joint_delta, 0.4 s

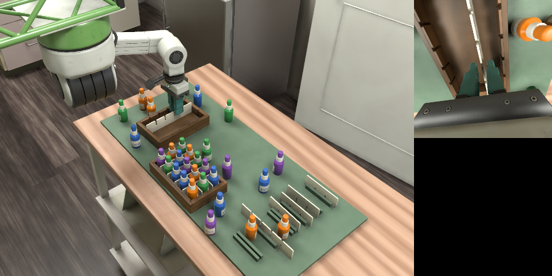R joints -84 72 103 97 -71 -80 -19, 702 227 71, 0 0 -100, -4 100 0, 18. Torso joints 605. Base. Camera 62 -747 992, 46 58 -67, 78 -62 0

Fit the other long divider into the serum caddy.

R529540469621467446416500 B500500500
